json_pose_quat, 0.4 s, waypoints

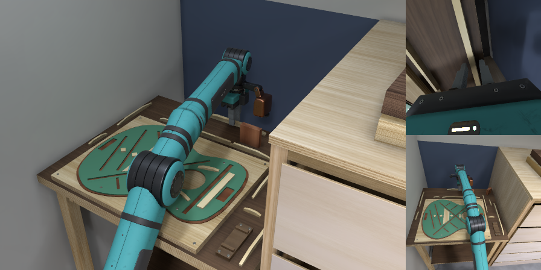R 1025 -184 -4, 0 0 -100, 94 -35 0, 27. Camera -284 -397 822, 80 20 -56, 23 -97 -2
{"arm": {"position": [1.025, -0.184, -0.004], "rotation": [0.001, -0.821, -0.571, -0.001], "gripper": 0.027}}

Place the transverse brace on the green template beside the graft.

{"arm": {"position": [1.024, -0.184, -0.004], "gripper": 0.000}}
